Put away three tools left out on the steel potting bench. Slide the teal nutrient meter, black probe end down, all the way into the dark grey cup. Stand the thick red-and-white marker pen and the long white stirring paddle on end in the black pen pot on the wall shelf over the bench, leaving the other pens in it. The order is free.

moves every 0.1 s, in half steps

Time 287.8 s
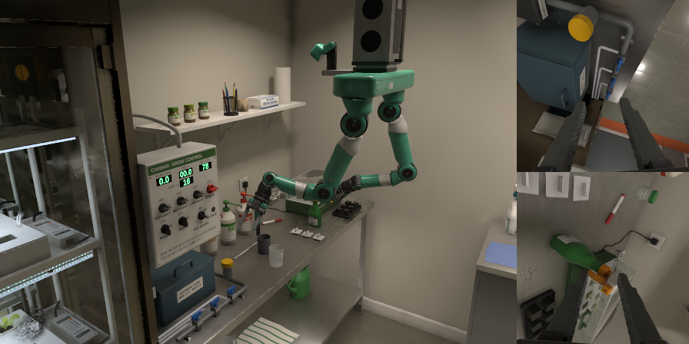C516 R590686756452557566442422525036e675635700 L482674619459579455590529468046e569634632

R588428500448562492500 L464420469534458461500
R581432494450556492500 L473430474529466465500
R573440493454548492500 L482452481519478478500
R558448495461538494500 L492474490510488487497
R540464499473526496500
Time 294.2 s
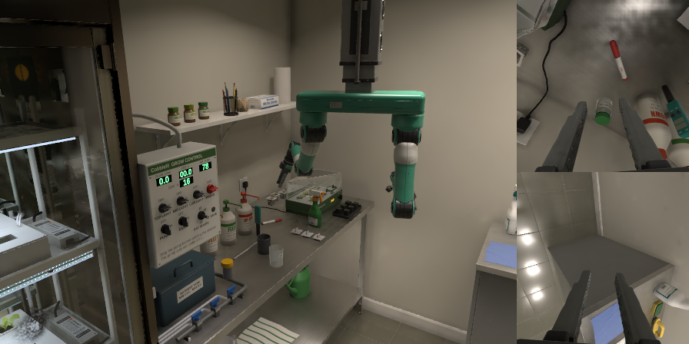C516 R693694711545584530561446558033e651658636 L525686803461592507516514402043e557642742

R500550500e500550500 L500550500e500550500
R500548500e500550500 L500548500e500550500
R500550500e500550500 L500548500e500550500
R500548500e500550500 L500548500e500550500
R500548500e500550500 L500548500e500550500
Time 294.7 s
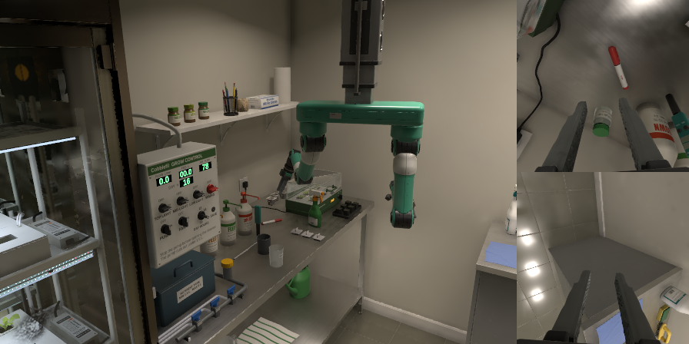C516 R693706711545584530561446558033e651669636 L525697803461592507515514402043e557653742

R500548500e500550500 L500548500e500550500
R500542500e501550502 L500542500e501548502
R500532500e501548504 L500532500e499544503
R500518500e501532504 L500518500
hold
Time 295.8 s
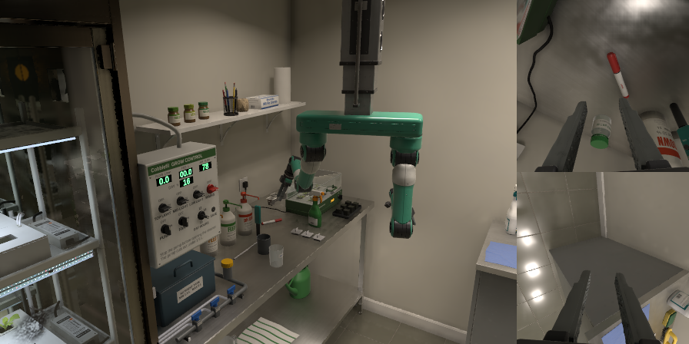C516 R692714711545584530561446558033e651680636 L525707803461592507516514402043e557664742

L504596494497500499500
L504610494497502499496
L504610494496502500500
L505602496
L507586497
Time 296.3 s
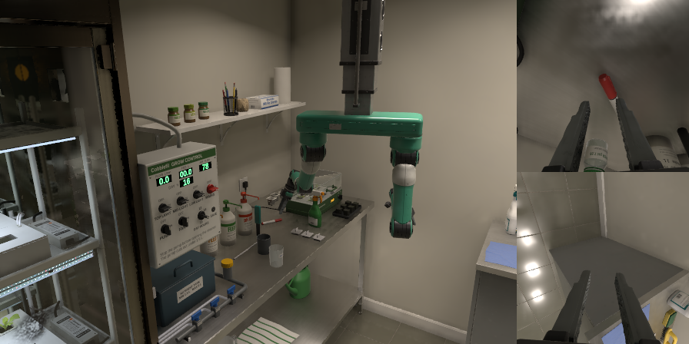C516 R692714711545584530561446558033e651680636 L526729802461592504515510402035e557665741

L508570499
L508552499
L507536502
hold
L503508501
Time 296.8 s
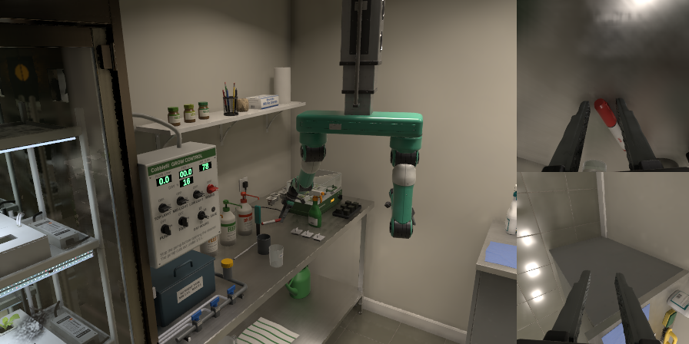C516 R692714711545584530561446558033e651680636 L527741802461592504515511402035e558662743

L500502500
L500502500499500498465
hold
hold
hold
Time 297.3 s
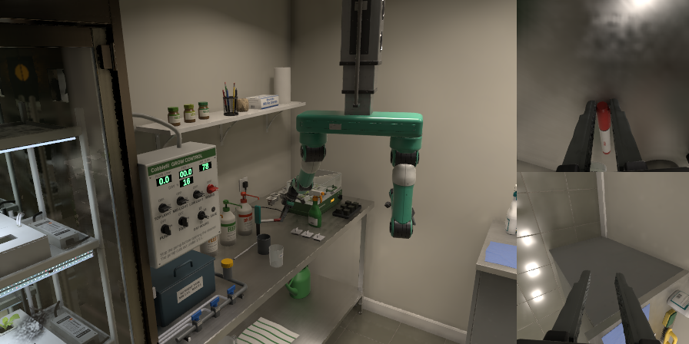C516 R693714711545584530561446558033e651680636 L528741802462592504515510402019e557662744

hold
hold
L500498500
R500490500e500488500 L500488500e501490497
R500474500e500472500 L500472500e501474497
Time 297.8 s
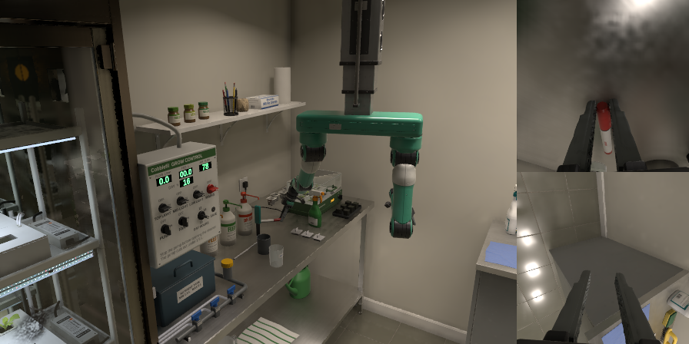C516 R692714711545584530561446558033e651679636 L527741802462592504515510402018e557662744

R500456500e500458500 L500456500e501460497
R500446500e501452502 L499446498e500456496
R500444500e501450502 L499446498e500454496
R500452500e500450500 L499454498e500450500
R500470500e499460498 L500470500e500456504
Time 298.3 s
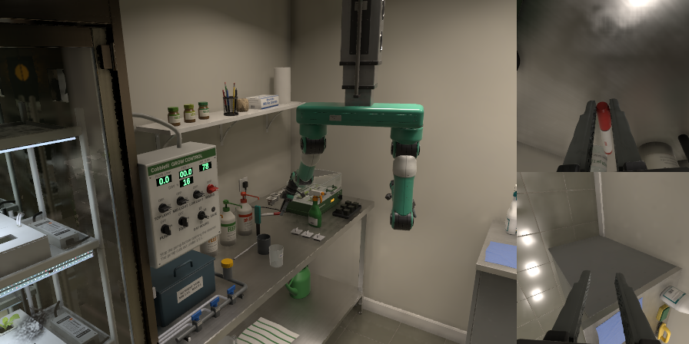C516 R692703711545584530561446558033e651669637 L527730802462592504515510402018e557652743

R500488500
hold
hold
hold
L498496501503498501500
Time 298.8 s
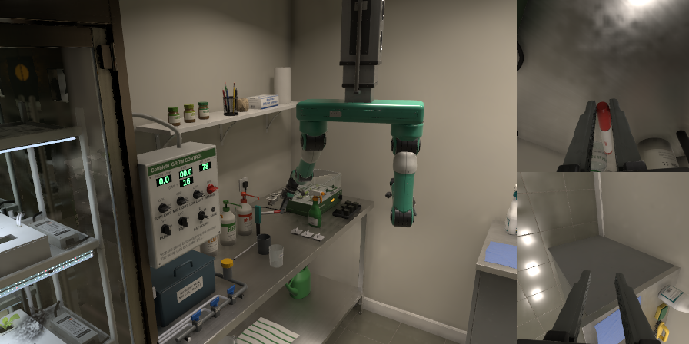C516 R692701711545584530561446558033e651667636 L527728802462592504515510402018e557649744

L487478501506494500500
L473454497515486499500
L459422494523478500500
L455396489530470501500
L457378489536464503500
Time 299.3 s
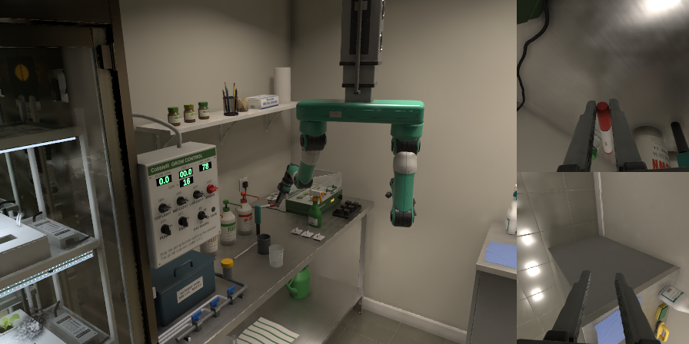C516 R692701711545584530561446558033e651667636 L521713801461591513529525408018e556656735

L461370487539458506500
L466368490542454509500
L469366491542452509500
L469364493545452511500
L470364494545452511500
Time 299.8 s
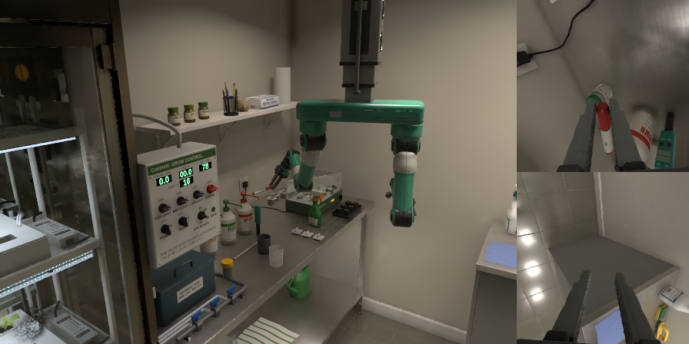C516 R692701711545584530561446558033e651667636 L513683799449582526554554436018e555659730

L469364493547452512500
L469362493547452512500
L470362488547454512500
L469362482547454512500
L469364475547456510500
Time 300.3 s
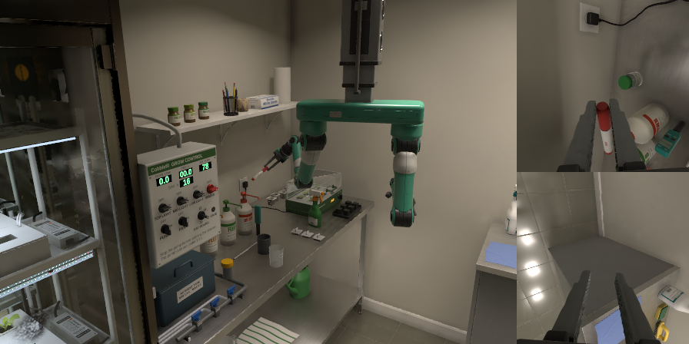C516 R692701711545584530561446558033e651667636 L507656796434568532564573476018e556656735

L470366471547456510500
L471366468547458510500
L473368463549458509500
L474368461549458509500
L473368457549458509500
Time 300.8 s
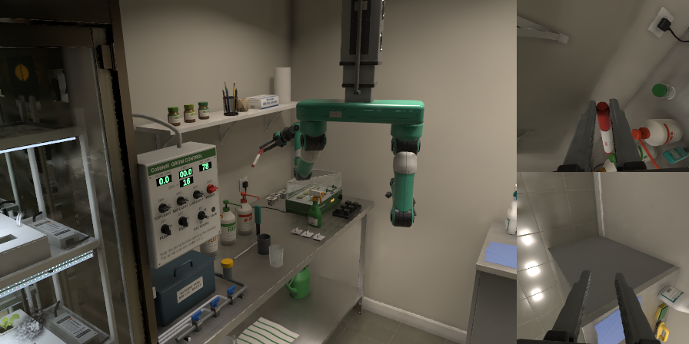C516 R692701711545584530561446558033e651667636 L500623788418549529557576530018e556647745

L474368454549460509500
L474370454550462508500
L476370454551462510500
L475370452551462510500
L477372451549464509500
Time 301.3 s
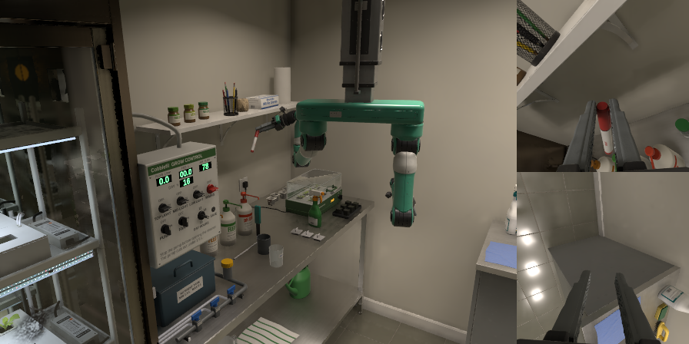C516 R693701711545584530561446558033e651667636 L495594777408534520537559572018e555633756

L478372448549464509500
L478372448547466510500
L479372446547466510500
L478374444547466510500
L478376444545468511500
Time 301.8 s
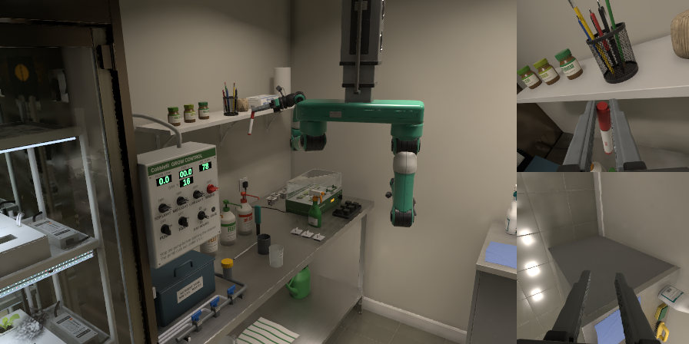C516 R692701711545584530561446558033e651667636 L490565765403523505512529595018e552612765

L480382448542470509500
L483388451538472511500
L485404456533476509500
L487424466526482507500
L492454479517490504500
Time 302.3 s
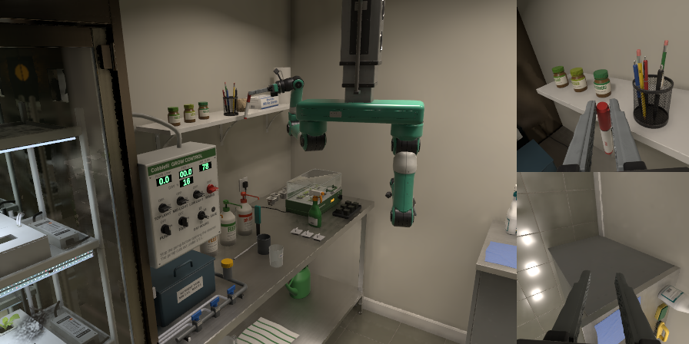C516 R692701711545584530561446558033e651667636 L486543755402518492492503600018e548592767

hold
hold
L500500500
hold
L501498504
L508484527502502499500
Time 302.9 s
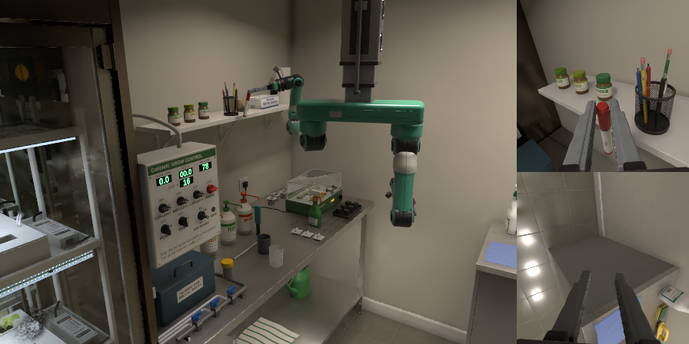C516 R692701711545584530561446558033e651667636 L486542755402517491491501600018e548590767

L516468554504506499500
L525452581506510498500
L531442597507514497500
L528434607506514500500
L523430609506514504500
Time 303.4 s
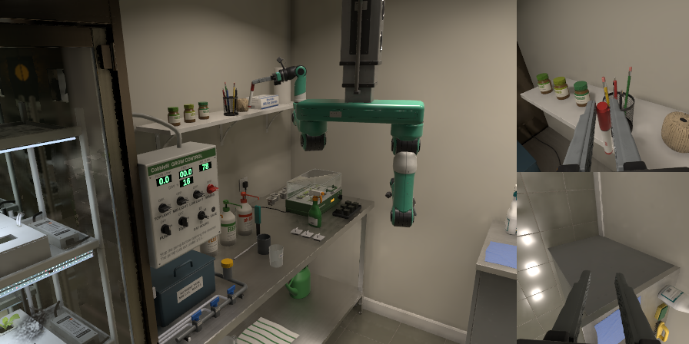C516 R693701711545584530561446558033e651667636 L491532772402519498497497600018e555578766

L503424608505512513500
L481422600503510520500
L450428577499506526500
L426442548494500528500
L421464507492496524500
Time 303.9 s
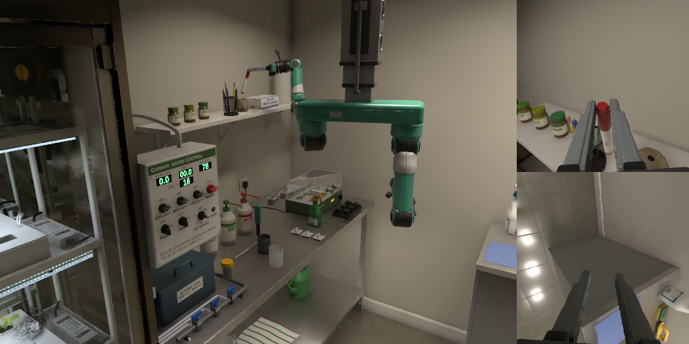C516 R692701711545584530561446558033e651667636 L484515791400504502502498600018e553565762

L427486472491494516500
L444506449
L456518442496498500500
L466524455499498492500
L469526475500498483500
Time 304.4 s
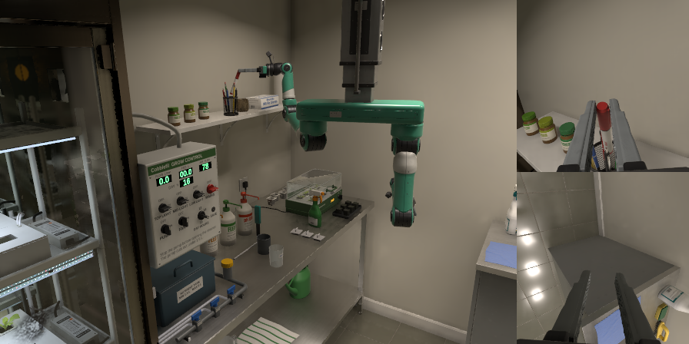C516 R692701711545584530561446558033e651667636 L472517782400502500500501600018e543572762

L472526494500500478500
L474528499500500477500
L475528501500500477500
L474528499500500477500
L475532501500500477500
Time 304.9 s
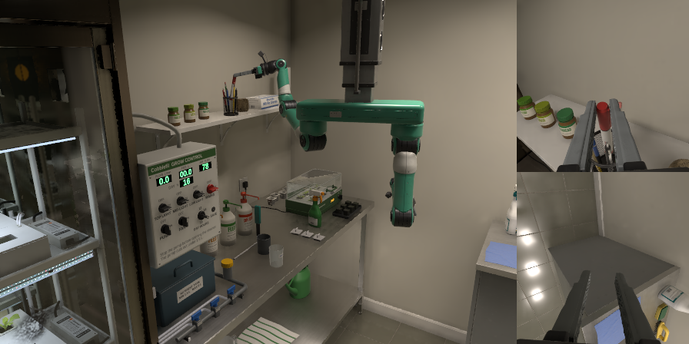C516 R692701711545584530561446558033e651667636 L466523782402519499500501600018e538565758

L475538501500500477500
L479546502500500478500
L481552501502502482500
L483556500501502485500
L483554500501500485500
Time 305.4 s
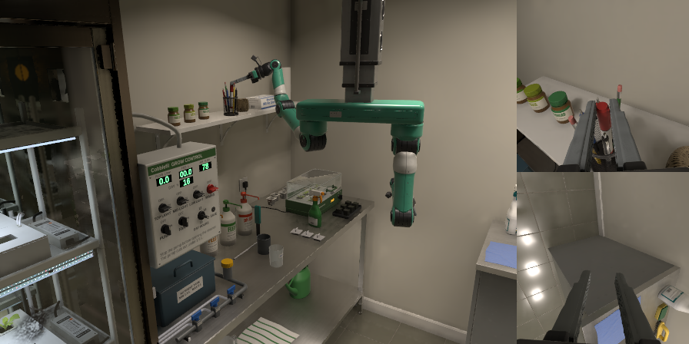C516 R693701711545584530561446558033e651667636 L462533782405533500500501600018e534565756

L487544501499500487500
L492530501
L496516500
L497506499499500498500
hold
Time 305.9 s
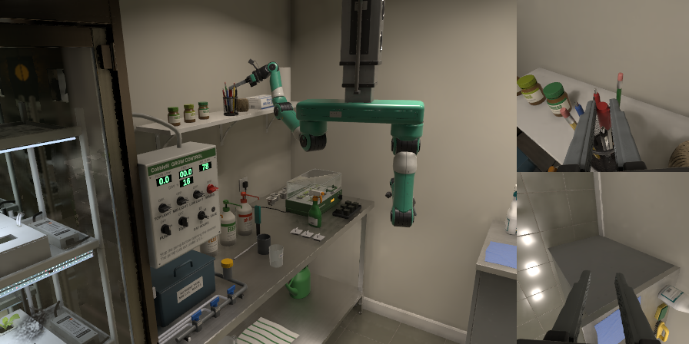C516 R693701711545584530561446558033e651667636 L460540782408538500501502600018e531568756

L500500500
hold
L500500500500500500510
L500500500500500500507
hold
hold
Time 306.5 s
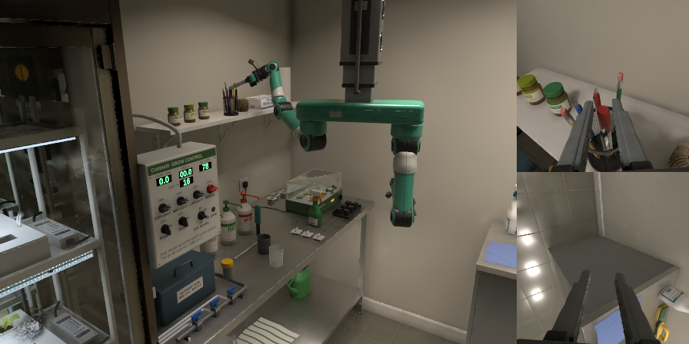C516 R692701711545584530561446558033e651667636 L460540782408538500500502600025e531567756

hold
hold
hold
hold
hold
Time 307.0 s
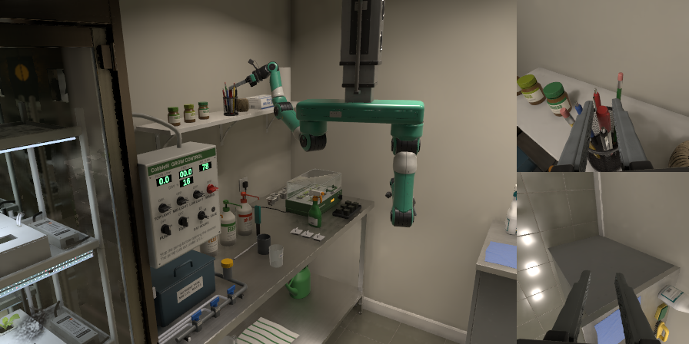C516 R692701711545584530561446558033e651667636 L460540782408538500500502600025e531567756

hold
hold
hold
hold
hold
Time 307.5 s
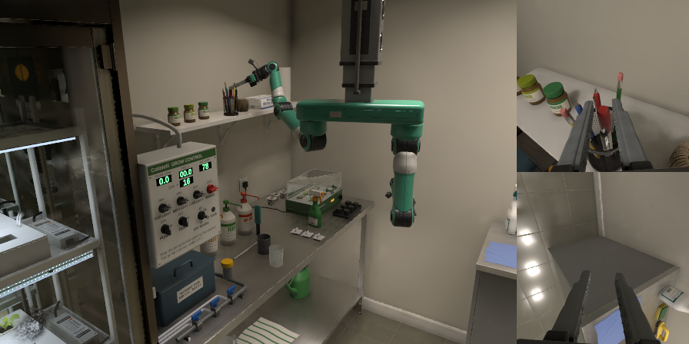C516 R692701711545584530561446558033e651667636 L460540782408538500500502600025e531567756

L522484500
L544468502
L565454503
L574456504500498500503
L587478509
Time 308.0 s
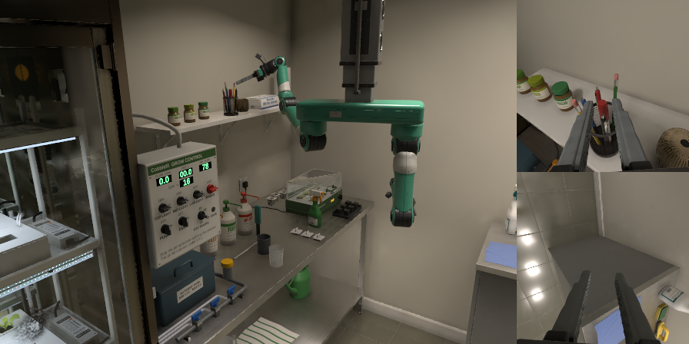C516 R692701711545584530561446558033e651667636 L470533782408538500500501600025e538561757

L600510519499500498505
L601546529499502496500
L595572536500504494500
L589588541500508494500
L585594542500510496505
